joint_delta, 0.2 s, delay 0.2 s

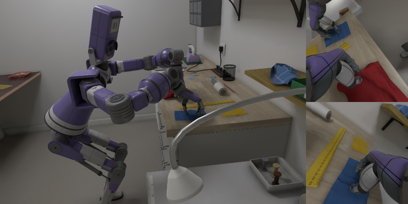R joints 126 63 -80 111 62 -79 58, 578 -267 885, 0 0 -100, 99 -16 0, 33, tips 15 20 125, 21 69 125, 4 69 125, -12 70 122. L joints 125 11 -71 78 90 -94 -19, 532 -33 899, -3 39 -92, -8 92 39, 8, tips 15 -36 123, 21 -58 126, 4 -61 126, -13 -61 122. Torso joints 263. Base. Camera 367 -1184 1368, 2 91 -40, 100 -6 -8

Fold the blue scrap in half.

R496500497500495504501485t500508500i500492500m500492500r500492500 L453526556534506587494535t500518501i500482500m500486499r501485499 B500500500
